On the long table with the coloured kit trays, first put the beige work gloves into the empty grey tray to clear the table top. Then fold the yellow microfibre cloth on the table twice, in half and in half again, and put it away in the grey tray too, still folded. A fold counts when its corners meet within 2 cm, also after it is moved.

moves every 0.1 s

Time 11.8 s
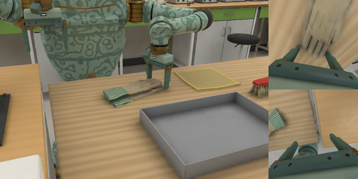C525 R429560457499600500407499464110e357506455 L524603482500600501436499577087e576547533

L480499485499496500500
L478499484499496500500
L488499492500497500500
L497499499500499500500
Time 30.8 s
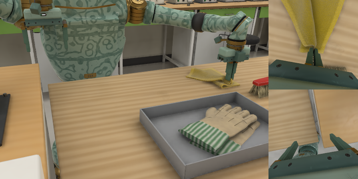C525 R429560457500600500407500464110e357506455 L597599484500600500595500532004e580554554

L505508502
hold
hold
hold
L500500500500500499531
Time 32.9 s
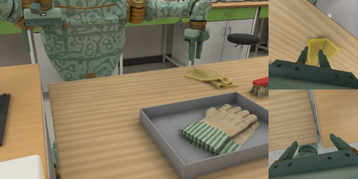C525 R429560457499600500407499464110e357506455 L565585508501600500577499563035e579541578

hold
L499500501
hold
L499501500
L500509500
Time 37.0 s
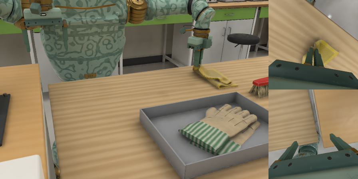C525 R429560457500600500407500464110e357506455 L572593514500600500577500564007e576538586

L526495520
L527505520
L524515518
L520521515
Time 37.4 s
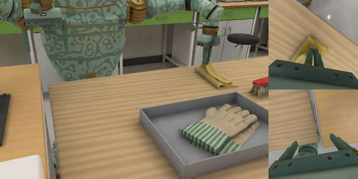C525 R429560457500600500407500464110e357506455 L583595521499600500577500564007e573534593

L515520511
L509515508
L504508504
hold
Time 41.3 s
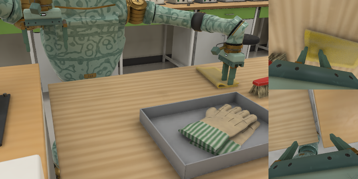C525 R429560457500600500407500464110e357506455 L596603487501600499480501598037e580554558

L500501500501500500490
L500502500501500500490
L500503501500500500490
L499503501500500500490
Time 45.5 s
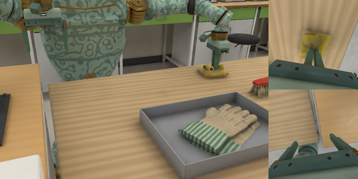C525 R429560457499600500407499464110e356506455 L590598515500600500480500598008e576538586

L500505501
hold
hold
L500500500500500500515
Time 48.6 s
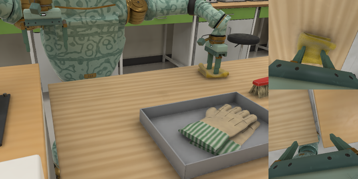C525 R429560457500600500407500464110e356506455 L588601514500600500478500598052e577539585

L500502500500500500490
L500502500500500500490
L500502501500500500490
L500502501500500500490
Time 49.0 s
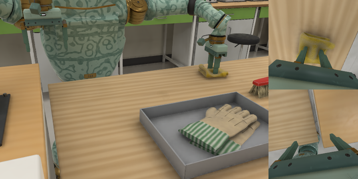C525 R429560457500600500407500464110e356506455 L589602514500600500479500598033e577539585

L500502500500500500490
L500502500500500500490
L500501501500500500490
L500502501500500500490
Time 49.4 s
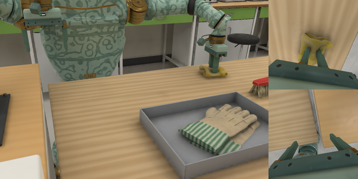C525 R429560457500600500407500464110e356506455 L589602514500600500479500598023e576538586

L500502500500500500490
L500502500500500500491
L500502500500500500491
L499502501500500500492
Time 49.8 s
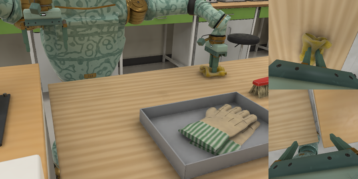C525 R429560457500600500407500464110e356506455 L589602514500600500479500598016e576538586

L499502501500500500492
L500503500500500500492
hold
L500495501
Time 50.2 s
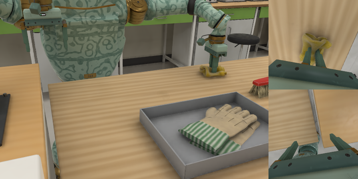C525 R429560457500600500407500464110e356506455 L589601514501600500479500598015e576538586

L499487500
L499477500
L499467500
L497462496500498501500
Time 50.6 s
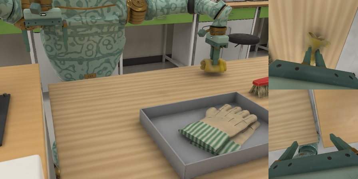C525 R429560457499600500407499464110e356506455 L588590514501600499478501598015e576537586

L494463489500495501500
L488471480501491501500
L483481471501486500500
L480489466500484500500
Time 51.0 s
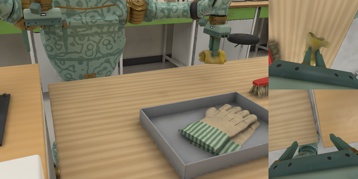C525 R429560457499600500407499464110e356506455 L583580504500600500464500593014e579543576

L480494466500484501500
L483496471500486501500
L488497479500489500500
L492498488500493500500
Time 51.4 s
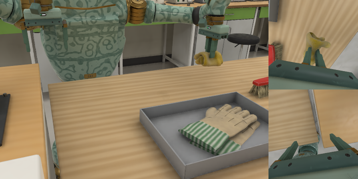C525 R429560457499600500407499464110e357506455 L577578493500600500448499586014e581548562

L496499495
hold
hold
L500500501500499500500
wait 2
L500500501
hold
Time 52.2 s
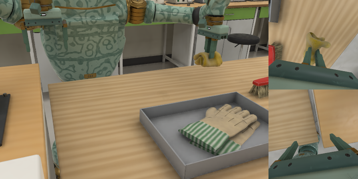C525 R429560457499600500407499464110e356506455 L576578493499600500447499585014e581548561

hold
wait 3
L494500491499495500500
L488500480499490500500
L483501470498486500500
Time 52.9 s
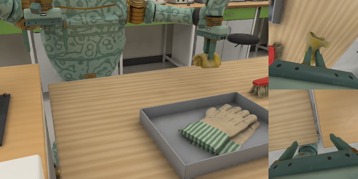C525 R429560457499600500407499464110e357506455 L574578489499600500442500581014e581549557

L480501463497483501500
L478501460497481501500
L477501459497480501500
L477501459497480500500
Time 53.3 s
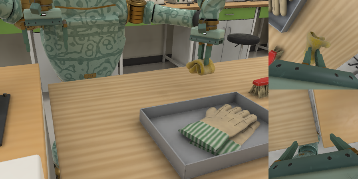C525 R429560457499600500407499464110e357506455 L564579472499600496422501563014e578550541

L477500459497481500500
L477500459497481501500
L477501459497481501500
L478501459496481500500
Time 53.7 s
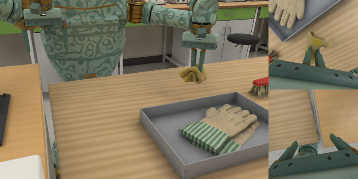C525 R429560457499600500407499464110e357506455 L556580457499600493410502543014e573549525

L478501459496481500500
L478501459497480501500
L477501459497480501500
L477500459496481500500
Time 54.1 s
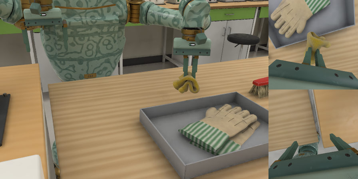C525 R429560457499600500407499464110e357506455 L544581437501599490401502512014e563547509

L478500460496481500500
L479501460496481501500
L478501459496481501500
L478501459496481500500
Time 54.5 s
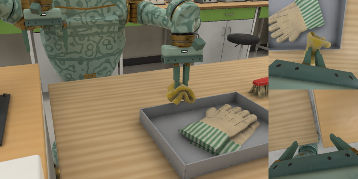C525 R429560457499600500407499464110e357506455 L535581419503599486401501485013e548545496

L479503461497481500500
L485512471497486500500
L491521482497491500500
L497526492
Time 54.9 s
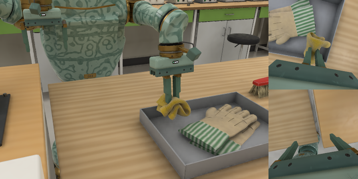C525 R429561457499600500407499464110e357506455 L528585407506599485406501466013e532543487

L500525498
L501521501
L501517501
L501514501
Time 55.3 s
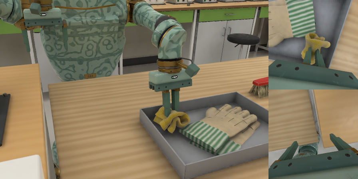C525 R429560457499600500407499464110e356506455 L528596406506598484407500464013e532548487

L501511501
L501507501
hold
hold
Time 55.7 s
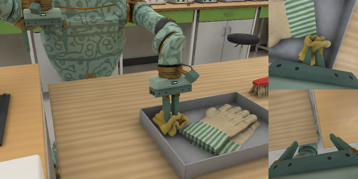C525 R429560457500600500407499464110e356506455 L528599406506598484407500464013e532550487

hold
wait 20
L500500501500500500540
L500501501500500500540
L500501501500500500540
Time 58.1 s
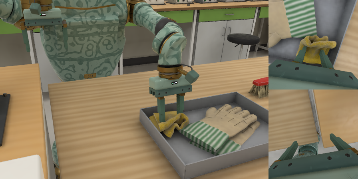C525 R429560457499600500407499464110e356506455 L528599406506598484406500465046e532550487

L500500500500500500516
hold
hold
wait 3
L500489502
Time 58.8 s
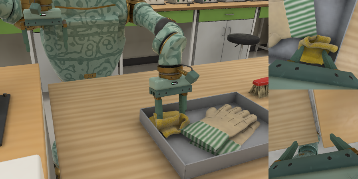C525 R429560457499600500407499464110e356506455 L528599406506598484406500465062e532550487

L499479503
L499470506
L497466510
L496462520
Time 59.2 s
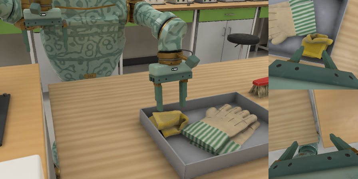C525 R429560457499600500407500464110e356506455 L527588409506598483406500465062e536546488

L494462531
L494466534
L494471532
L495479524501499501500
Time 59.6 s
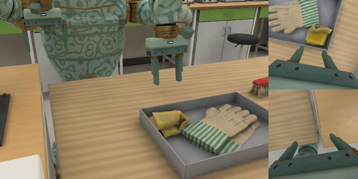C525 R429560457500600500407500464110e356506455 L525574421507598483406500465062e548541495

L497486517
L498492509
hold
hold
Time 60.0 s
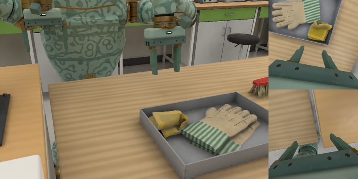C525 R429560457499600500407500464110e356506455 L525570426506598483407500464062e550538497

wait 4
L500499500
hold
hold
hold
L501506494500500500468
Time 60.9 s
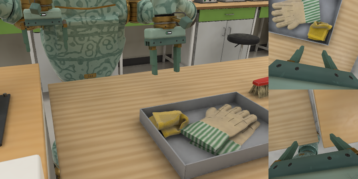C525 R429560457499600500407499464110e356506455 L525570426506598484407500464062e550538497

L503515487
L505524479
L506529473
L506532471
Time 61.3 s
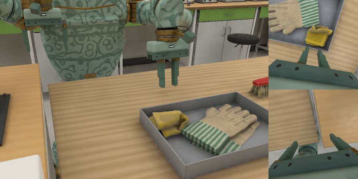C525 R429560457499600500407499464110e356506455 L526579417506599484407500464030e544544493

L506532472499501499500
L505531480
L503530488
L501525495
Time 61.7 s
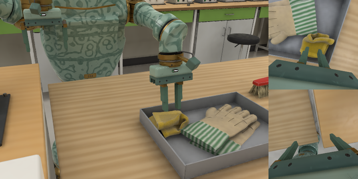C525 R429560457499600500407499464110e357506455 L528593408506599484406500465030e534548488

L500521499
L500515500
L500510500
hold
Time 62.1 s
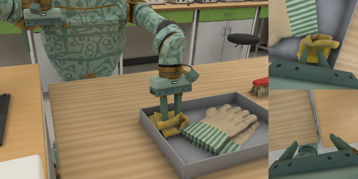C525 R429560457499600500407499464110e356506455 L528600408506598484406500465030e534552488

L500501501
hold
hold
L499501501
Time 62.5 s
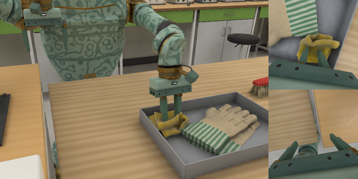C525 R429560457499600500407500464110e356506455 L528600408506598483406500465030e534552489

L496500501
L494500502
L493500502
L493501502
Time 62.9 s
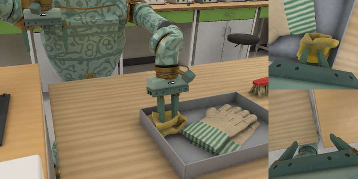C525 R429560457499600500407499464110e356506455 L526600408506598483406500465030e534553489

L493500502
L494500502
hold
hold
hold
